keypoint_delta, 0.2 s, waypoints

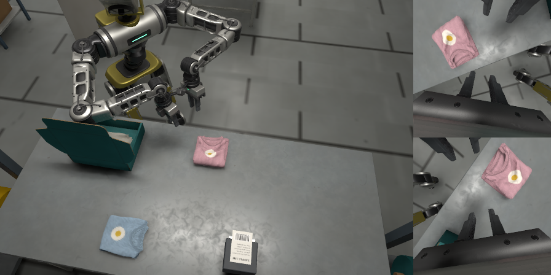R -144 1041 746, 21 97 -9, 64 -21 -74, 30. L -53 1041 831, 7 97 -22, -67 21 71, 31. Base. Camera 1207, 0 84 54, 100 0 0

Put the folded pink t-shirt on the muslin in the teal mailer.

R513502501497501505497501493 L521502492497500503492501498 B500500500
